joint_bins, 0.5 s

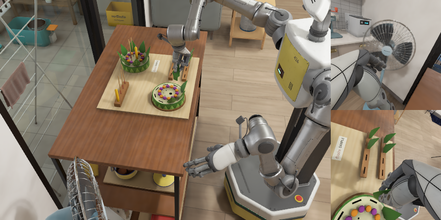R joints 87 67 -81 118 104 -94 -154, 568 -257 140, 27 25 -93, -69 -63 -37, 3, tips 17 41 135, 25 60 136, 7 61 135, -10 43 70. L joints 24 24 14 136 25 -100 67, 600 341 228, 50 -53 -68, -78 -62 -9, 104, tips 9 10 133, 25 -112 135, 7 -113 135, -11 -113 131. Torso joints 690. Camera 793 961 1155, -9 -68 -73, -99 16 -3

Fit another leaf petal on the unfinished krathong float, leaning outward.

123 121 126 128 119 130 120 0 128 128 128 128 128 128 128 128 128 128 128 128 128 128 128 128 128 128 128 255 128 128 128 128 128 128 128 128 128 128 128 128 128
